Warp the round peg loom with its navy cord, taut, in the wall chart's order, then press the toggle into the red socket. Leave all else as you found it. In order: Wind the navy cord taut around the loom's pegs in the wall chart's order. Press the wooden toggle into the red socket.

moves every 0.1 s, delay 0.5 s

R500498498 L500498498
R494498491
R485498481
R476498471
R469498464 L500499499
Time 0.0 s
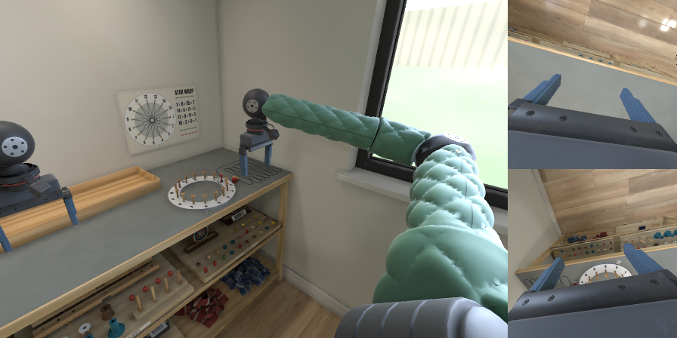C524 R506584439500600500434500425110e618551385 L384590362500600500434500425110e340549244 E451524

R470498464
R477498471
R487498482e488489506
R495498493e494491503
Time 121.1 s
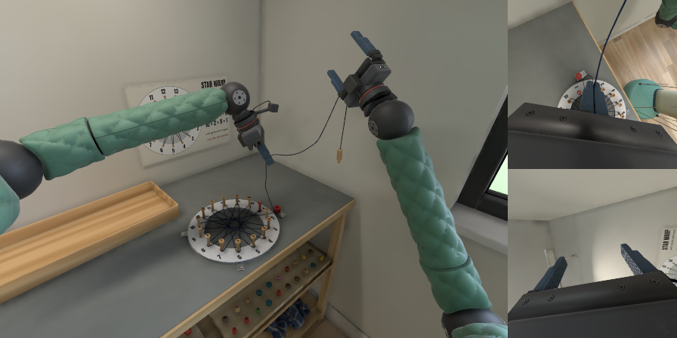C528 R560504423465443574475582552100e627636326 L516580422548587498499498400000e388549348 E494528

R515484499e516486498 L536495506501501499500e543501511
R516484499e517485497 L541496500501503499500
R516485499e516486497 L541496497501503500500
R516485500e516486497 L541498490500504500500
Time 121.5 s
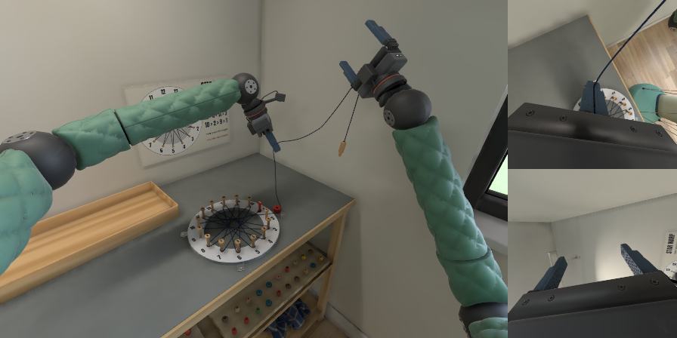C528 R568498424465443574475582552100e634630325 L525576436548588499500499400000e404547354 E494528

R515486500e515486497 L536501483500504500500
R512487500e513488497 L529501481501504500500
R510488500e511489497 L522500483501503500500
R505492499 L511499490500502499500
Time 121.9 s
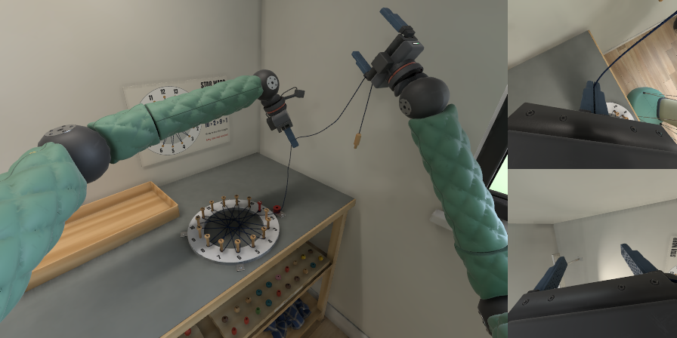C528 R576493424465443574475582552100e641624324 L542575438549587498497499400000e420545357 E494528

L503499496
hold
hold
hold
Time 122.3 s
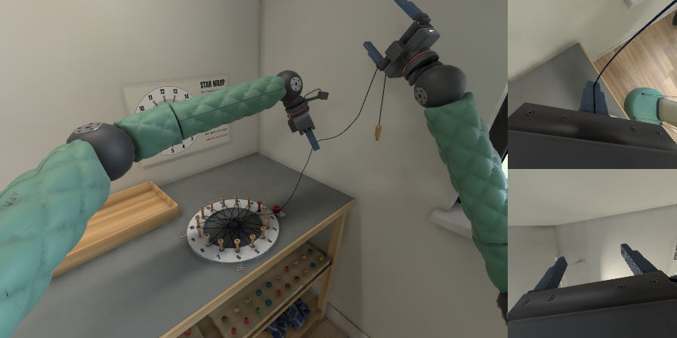C528 R582488425465443574475582552100e647617323 L556576431548588495491499400000e428545358 E494528

hold
R499498498
hold
hold
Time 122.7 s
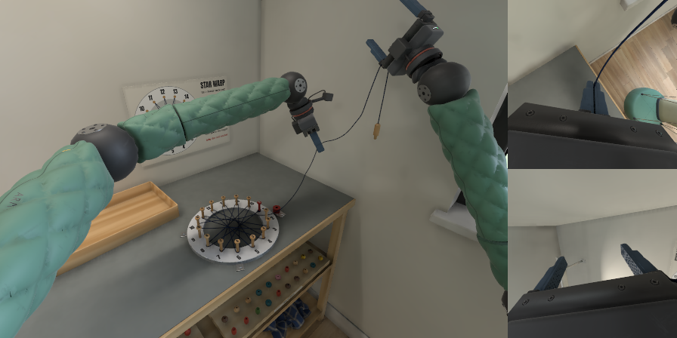C528 R582487425465443574475582552100e647617323 L557577431549587494490499400000e429546358 E494528

hold
hold
hold
hold
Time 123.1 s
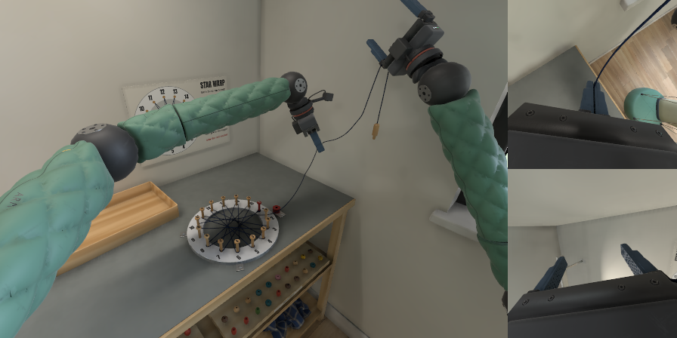C528 R582487425465443574475582552100e647617323 L557576431549587494490499400000e429546359 E494528

hold
hold
hold
R505508494 L502511499
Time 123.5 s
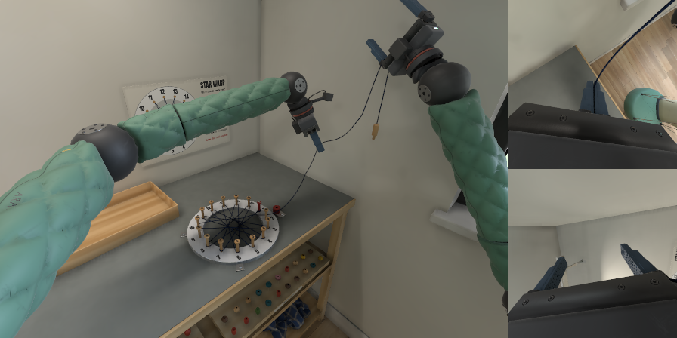C528 R582487425465443574475582552100e647617323 L557576431549587494490499400000e429546359 E494528

R512519489 L505525499
R513529489 L509537498
R509533492 L509540498500501500500
R505535494 L506540495
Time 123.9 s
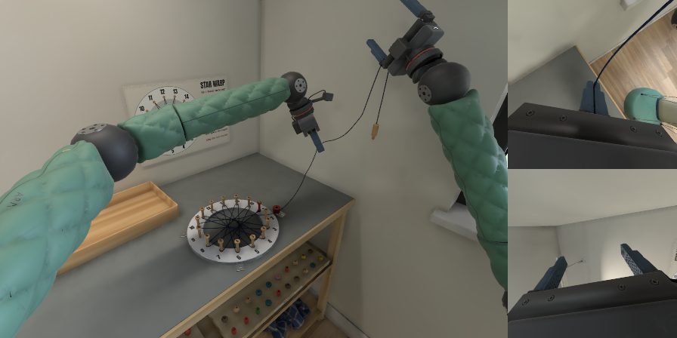C528 R582487425465443574475582552100e647617323 L557576431549587494490499400000e429546359 E494528

R503535494 L502537491500501500500e506522500
R500531495e497523480 L497532482501502500500e497517499
R498529495e495522484 L493531473
R493526497e492520488 L488527472500501500500
